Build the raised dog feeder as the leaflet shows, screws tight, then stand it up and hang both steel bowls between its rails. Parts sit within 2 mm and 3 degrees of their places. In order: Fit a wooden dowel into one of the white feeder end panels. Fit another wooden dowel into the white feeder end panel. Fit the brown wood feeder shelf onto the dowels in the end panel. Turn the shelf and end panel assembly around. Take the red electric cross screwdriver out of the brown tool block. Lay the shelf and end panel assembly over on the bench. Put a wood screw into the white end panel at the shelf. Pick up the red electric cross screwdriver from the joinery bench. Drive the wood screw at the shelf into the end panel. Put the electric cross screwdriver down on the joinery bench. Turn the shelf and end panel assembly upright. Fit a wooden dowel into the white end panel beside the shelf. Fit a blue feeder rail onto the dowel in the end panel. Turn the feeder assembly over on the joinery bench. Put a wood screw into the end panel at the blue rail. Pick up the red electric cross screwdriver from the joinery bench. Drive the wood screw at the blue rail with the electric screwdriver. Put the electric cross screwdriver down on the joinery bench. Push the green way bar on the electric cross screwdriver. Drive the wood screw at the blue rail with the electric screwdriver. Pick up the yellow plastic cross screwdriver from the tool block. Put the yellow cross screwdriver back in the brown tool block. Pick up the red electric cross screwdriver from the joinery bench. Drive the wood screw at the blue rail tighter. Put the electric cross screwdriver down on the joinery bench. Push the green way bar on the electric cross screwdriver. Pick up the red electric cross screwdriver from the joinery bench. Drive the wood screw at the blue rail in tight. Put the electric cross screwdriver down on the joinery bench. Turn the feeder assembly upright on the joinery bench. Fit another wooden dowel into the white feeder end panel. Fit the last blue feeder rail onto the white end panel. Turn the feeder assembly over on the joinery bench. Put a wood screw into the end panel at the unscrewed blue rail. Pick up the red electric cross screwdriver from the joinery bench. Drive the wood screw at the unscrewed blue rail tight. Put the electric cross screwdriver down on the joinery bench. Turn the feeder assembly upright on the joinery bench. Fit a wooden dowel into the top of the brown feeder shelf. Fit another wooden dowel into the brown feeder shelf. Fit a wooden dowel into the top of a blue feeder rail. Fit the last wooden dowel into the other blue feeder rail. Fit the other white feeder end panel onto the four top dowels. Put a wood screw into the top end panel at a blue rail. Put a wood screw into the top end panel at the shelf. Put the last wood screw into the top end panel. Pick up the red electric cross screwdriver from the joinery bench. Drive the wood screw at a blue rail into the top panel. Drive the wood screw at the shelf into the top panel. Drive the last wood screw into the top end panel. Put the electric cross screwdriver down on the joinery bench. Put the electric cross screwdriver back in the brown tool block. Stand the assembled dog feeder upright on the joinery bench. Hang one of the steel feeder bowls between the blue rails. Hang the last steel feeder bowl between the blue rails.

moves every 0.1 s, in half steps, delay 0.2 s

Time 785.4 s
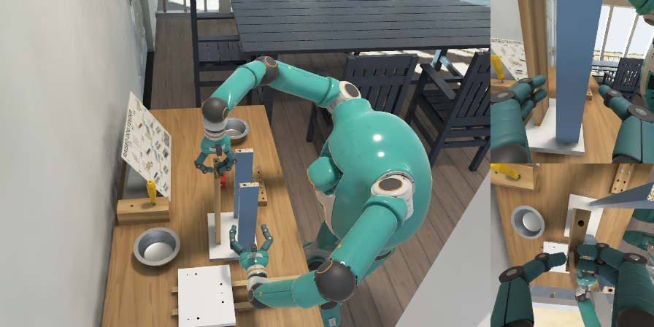C543 R483729490500600499595500532015t500483629i512515630m488515630e520677555 L511773466486497599599497514080t500549645i512452647m488453646e558715386

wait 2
Rt500506500i500495500m500495500
hold
Ri500495500m500495500
Rt500504500i500495500m500495500
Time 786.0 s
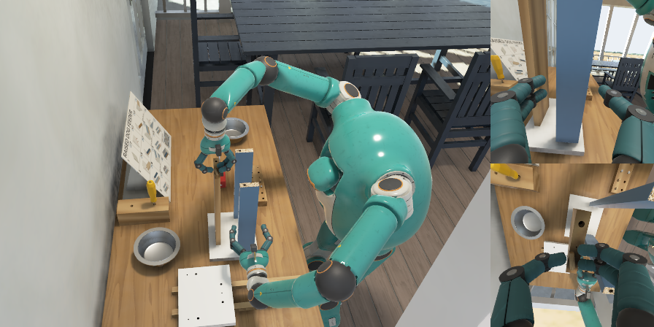C543 R483730490500600499595500532013t500484629i512515631m488514630e519678555 L511773466486497599599497514080t500549645i512452647m488453646e558715386

Rt500503500i500495500m500495500
Rt500503500i500495500m500495500
Rt500500499i500500499m500499499
Rt500501498i500500499m500498498
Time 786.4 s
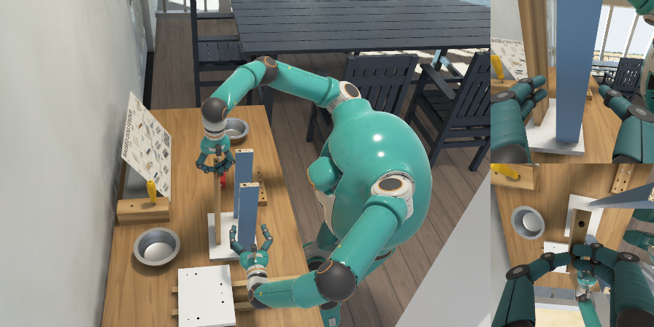C543 R483730490500600499595500532001t500490630i512507631m488508631e519678555 L511773466486497599599497514080t500549645i512452647m488453646e558715386

Rt500503497i500499498
Rt500503498i500499499
Ri500498499m500497498
Rm500496498
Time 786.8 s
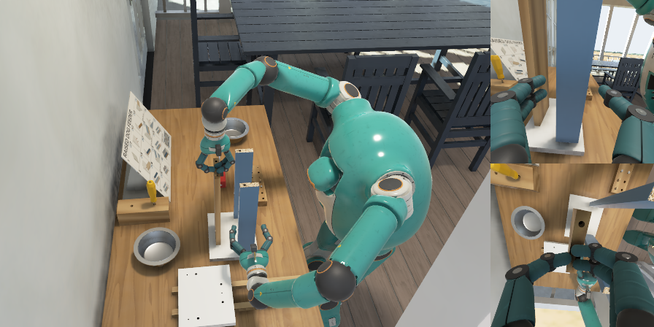C543 R483730490500600499595500532000t500490629i512506629m488508631e519678555 L511773466486497599599497514080t500549645i512452647m488453646e558715386

Ri500499500
hold
hold
hold
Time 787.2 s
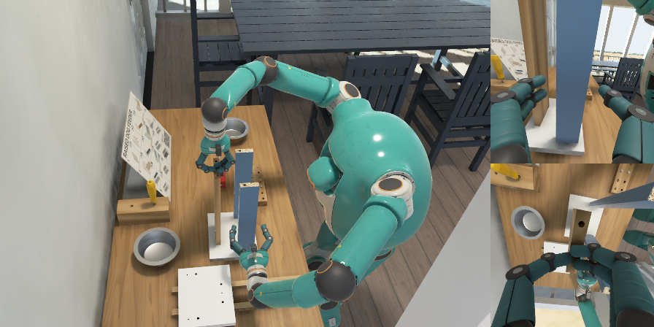C543 R483730490500600499595500532000t500491629i512505629m488508630e519678555 L511773466486497599599497514080t500549645i512452647m488453646e558715386

R502498499
R500496500
R500494500
R500492500
R500492500
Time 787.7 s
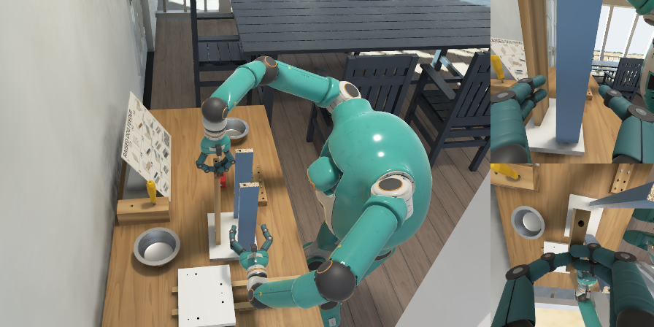C543 R483729490500600499595500532000t500490629i512505629m488508630e520677555 L511773466486497599599497514080t500549645i512452647m488453646e558715386

R500492500
R500492500
R502492499
hold
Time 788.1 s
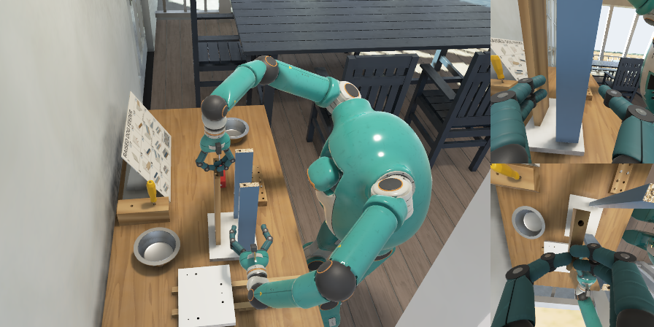C543 R483728490500600499595500532000t500490629i512505629m488508630e520677555 L511773466486497599599497514080t500549645i512452647m488453646e558715386

hold
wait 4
R500492500
R500484500
R500472500
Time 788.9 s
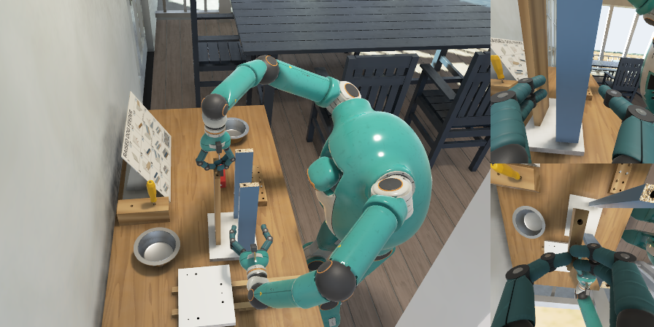C543 R483727490500600499595500532000t500490629i512505629m488508630e520676555 L511773466486497599599497514080t500549645i512452647m488453646e558715386

R497466500501498502500
R494464499499494506500
R489466498498488511500
R484472499500482517500
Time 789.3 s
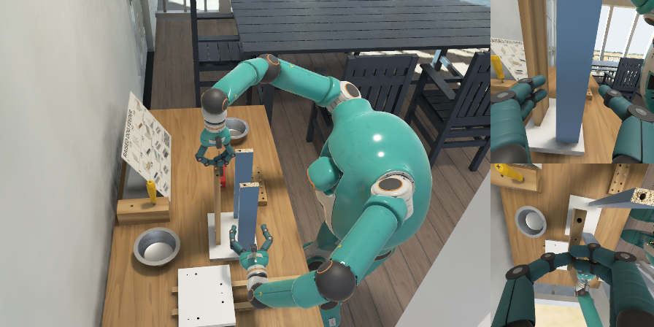C543 R483721490500600500595500533000t500490629i512505629m488508630e521674554 L511773466486497599599497514080t500549645i512452647m488453646e558715386

R482478499499476523500
R479480498498472524500
R476480498498472524500t500503499i500499499
R476482498499472526500
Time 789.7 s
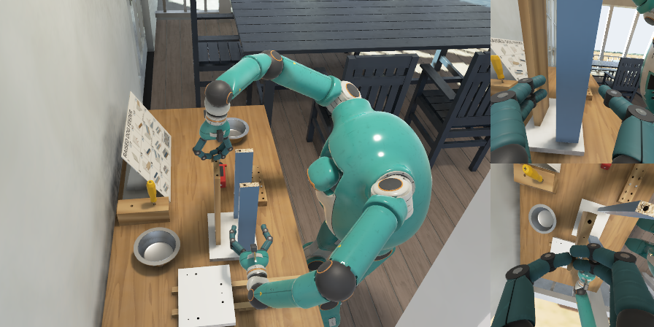C543 R480715489488599498589512545000t500490629i512505629m488508630e523671555 L511773466486497599599497514080t500549645i512452647m488453646e558715386

R477482499499474526500
R477480499498474524500
R476480498498472524500e505490526
R476482498498472524500e506490528
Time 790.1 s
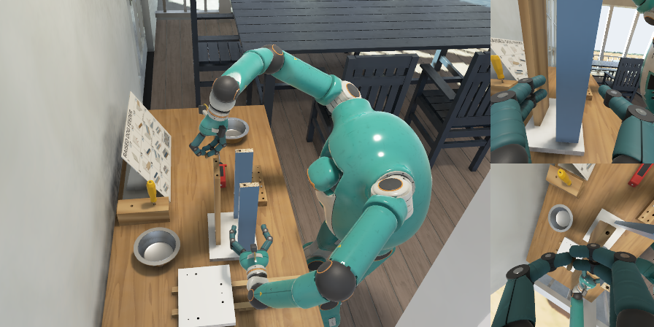C543 R474711489471595493574527561000t500491629i512504628m488508631e524669559 L511773466486497599599497514080t500549645i512452647m488453646e558715386

R477482499497472527500
R477482499497474527500
R477484499498474524500
R476482498498472524500
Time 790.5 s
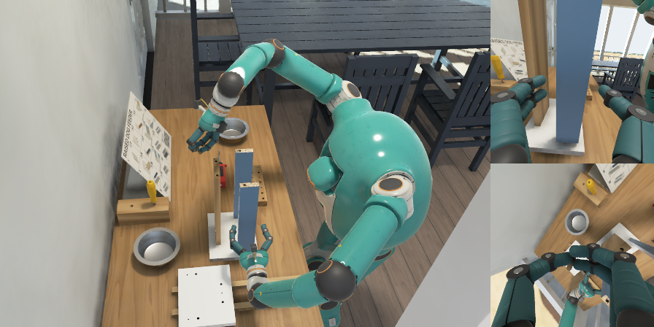C543 R469707488456588483553541574000t500491629i512504628m488508631e525667566 L511773466486497599599497514080t500549645i512452647m488453646e558715386

R476482498498472524500
R476482501498472524500
R476482501498474524500
R476482501499474526500
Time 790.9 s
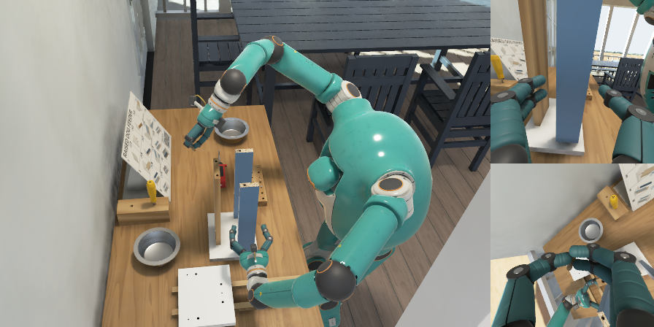C543 R464702487445579472529549582000t500491629i512504628m488508631e524668572 L511773466486497599599497514080t500549645i512452647m488453646e558715386

R474482499499472526500
R474484499498472524500
R476482501498472524500
R476484501499472526500
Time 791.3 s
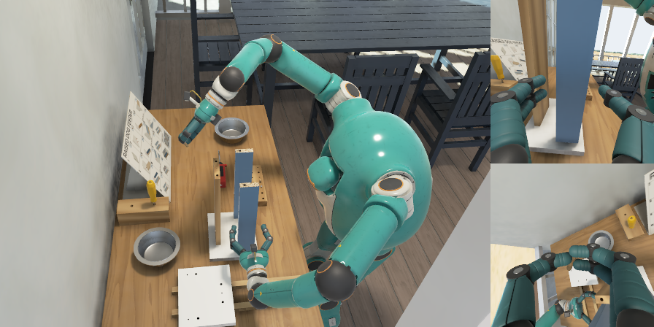C543 R457698487438566457499553585000t500491629i512504628m488508631e523671580 L511773466486497599599497514080t500549645i512452647m488453646e558715386

R477484499499472526500
R481488501498474524500
R488492504496474525500
R503504508497474527500
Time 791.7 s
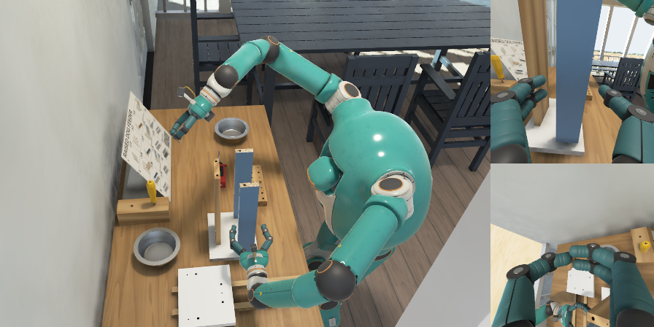C543 R453694486437555445475552582000t500491629i512504628m488508631e523674585 L511773466486497599599497514080t500549645i512452647m488453646e558715386

R517514510499474528500
R527520510499476528500
R529522513497476527500
R529522513499474526500
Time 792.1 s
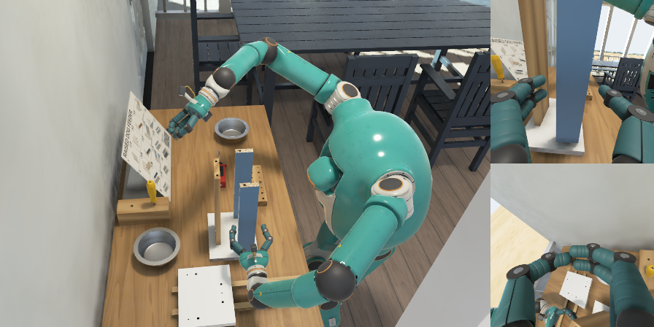C543 R453694488439542433450545574000t500491629i512504628m488508631e523680593 L511773466486497599599497514080t500549645i512452647m488453646e558715386

R529522513500474527500e514520542
R531522512499476528500e514518539
R531524512497476527500e513520535
R531524512499474526500e514516532
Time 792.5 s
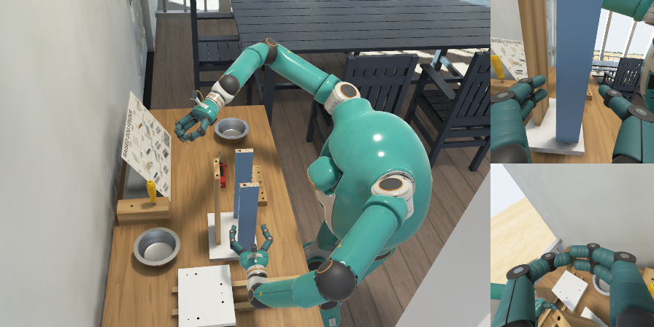C543 R460699490445529422429533562000t500491629i512504628m488508631e525685603 L511773466486497599599497514080t500549645i512452647m488453646e558715386

R530520510499474528500e518494524
R528526511499476528500e518468511
R530518510499474528500e520458503
R527516513499476528500e514470502 L500500500
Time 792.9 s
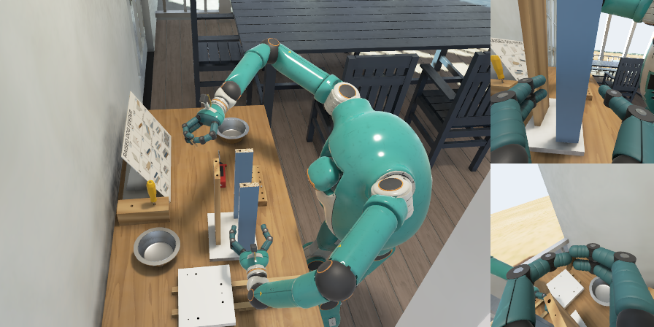C543 R466703493456518412414518547000t500491629i512504628m488508631e528688610 L511773466486497599599497514080t500549645i512452647m488453646e558715386

R531528512499474526500e505492504
R529518513497476527500
R528522511500476527500
R528522511500474527500
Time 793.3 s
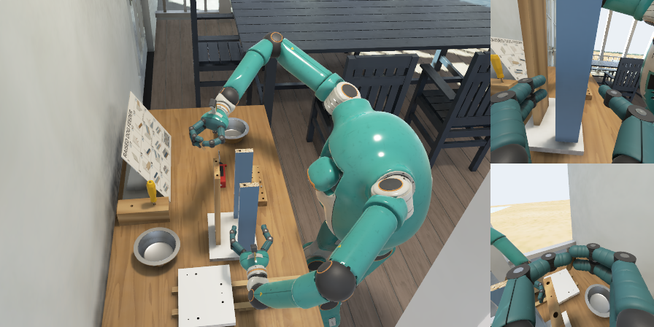C543 R473707495470509405405499530000t500491629i512504628m488508631e531683611 L511773466486497599599497514080t500549645i512452647m488453646e558715386

R527520510500474527500t500502499i500500501m500495497
R527526510499476526500
R524528509499480523500
R515530507499486516500
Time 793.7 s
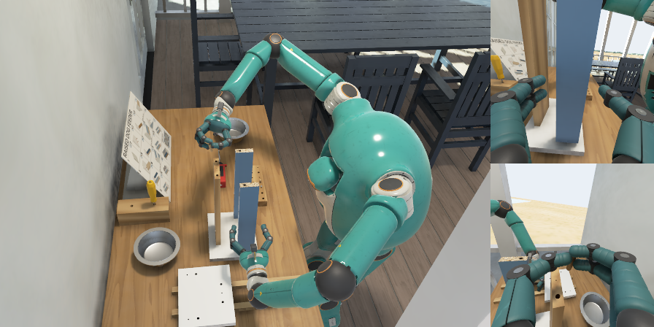C543 R480712498486504401403479512000t500491629i512504628m488508631e531684612 L511773466486497599599497514080t500549645i512452647m488453646e558715386

R508528501499492508500
R503518500
R500508500
hold
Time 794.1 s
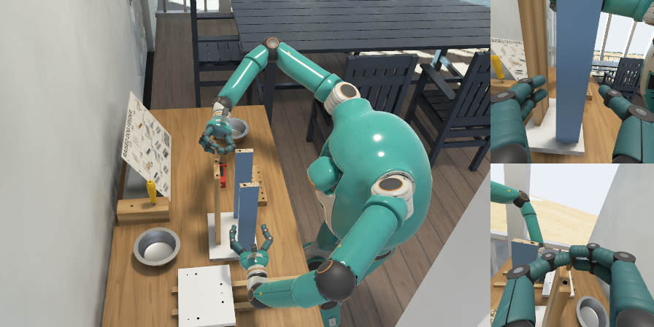C543 R484718499497502400406467502000t500491629i512504629m488508631e529689611 L511773466486497599599497514080t500549645i512452647m488453646e558715386

hold
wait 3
R501504502501500502500
R501508504501500504500
R499512506498500507500
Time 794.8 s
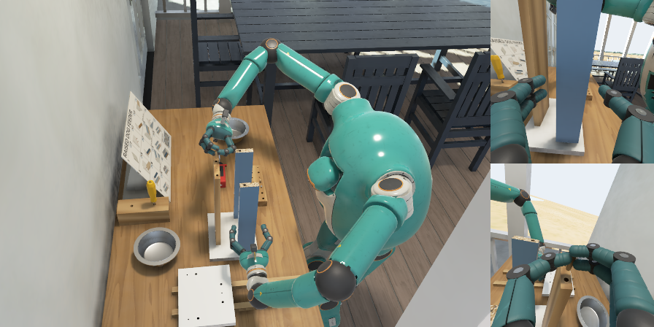C543 R484719499497502400406467502000t500491629i512504629m488508631e529689611 L511773466486497599599497514080t500549645i512452647m488453646e558715386

R499514506498500507500
R501514504498500507500
R501512504499500506500
hold
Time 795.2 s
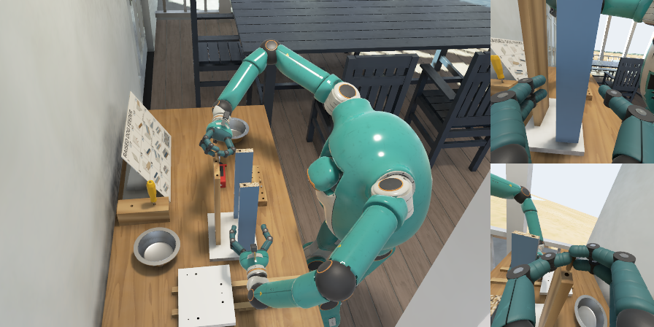C543 R483721500497501400407463502000t500491629i512504629m488508631e529691612 L511773466486497599599497514080t500549645i512452647m488453646e558715386

hold
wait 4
R500502497
R500504497
R499504496
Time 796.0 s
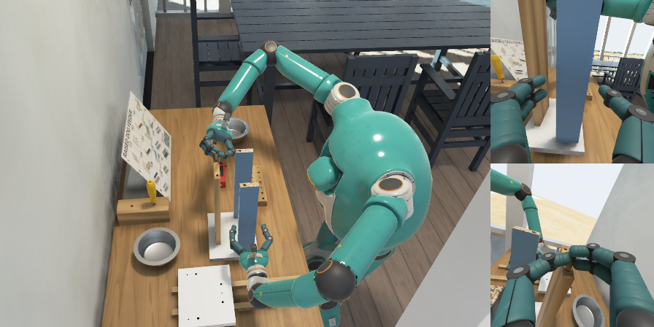C543 R484723501497500400408461503000t500491629i512504629m488508631e529692613 L511773466486497599599497514080t500549645i512452647m488453646e558715386

R498504497i500499500m500495498
R499504498
R500504500
hold
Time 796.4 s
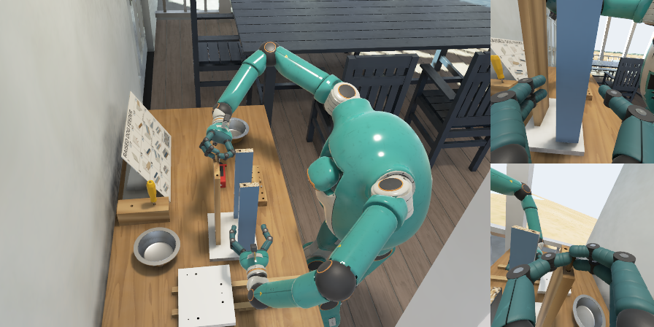C543 R483724500497500400408461503000t500491630i512504629m488508631e528693612 L511773466486497599599497514080t500549645i512452647m488453646e558715386

hold
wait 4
R500502500
R500504500
hold
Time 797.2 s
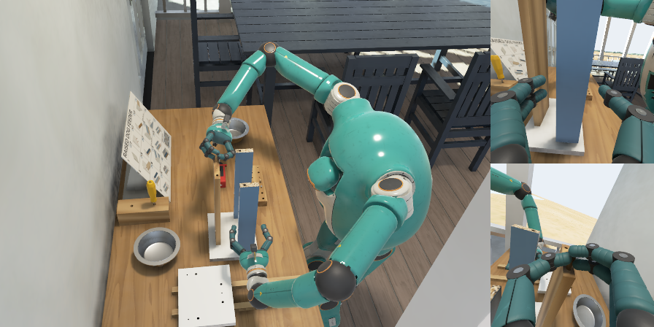C543 R483724500497500400408461503000t500491630i512503629m488508631e528693612 L511773466486497599599497514080t500549645i512452647m488453646e558715386

R499506498
L500500500
hold
hold
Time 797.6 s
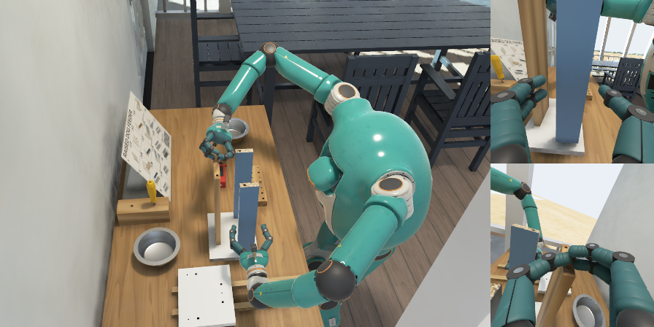C543 R483724500497500400408461503000t500491630i512503628m488507631e528693612 L511773466486497599599497514080t500549645i512452647m488453646e558715386

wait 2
Rt500501500m500498499
Rt500499500m500499500
R500502497t500498500i500502500m500502500
Rt500497500i500503500m500503500
Rt500496500i500505500m500505500
Rt500492500i500512502m500509500
Rt500490500i500519503m500512500
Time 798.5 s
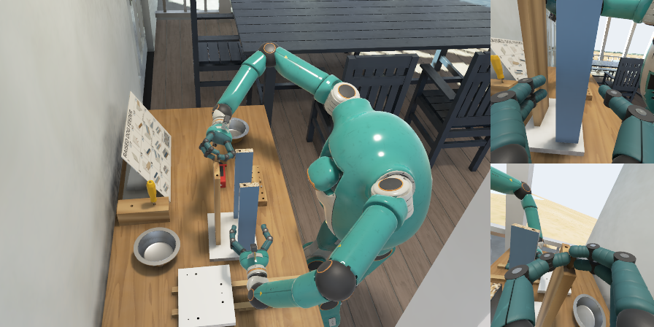C543 R483725500497500400408461503001t500489630i512504628m488510631e528693612 L511773466486497599599497514080t500549645i512452647m488453646e558715386

Ri500520502
Rt500493501i500509501m500505500
Rt500495501i500501501
Rt500496500
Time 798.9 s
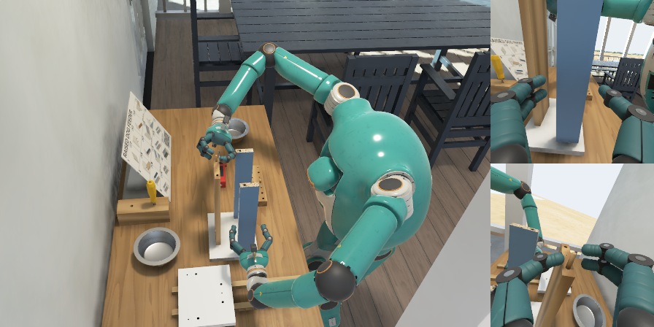C543 R483725499497500400408461503025t500480629i512523630m488521631e527693612 L511773466486497599599497514080t500549645i512452647m488453646e558715386

Ri500498500
R501500502
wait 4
Rt500500499
R502498503t500501500
R502498506
R501498512
